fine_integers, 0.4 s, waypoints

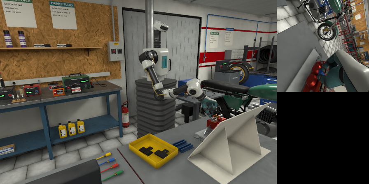R 564 -165 109, 40 -12 -91, 28 96 0, 0, tips 15 35 124, 16 56 125, 7 45 63, -10 42 56, -22 41 51. Base. Camera 891 -1188 533, -68 69 -25, 72 69 -3
56446,-16511,10878,3769,26836,-857,24,1540,3530,12393,1599,5634,12544,669,4473,6252,-977,4210,5625,-2196,4136,5101,0,0,0

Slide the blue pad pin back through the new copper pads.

56272,-16495,11533,3768,26815,-862,0,1509,3424,12395,1607,5753,12556,666,4478,6246,-973,4133,5621,-2129,4053,5155,-6,2,1
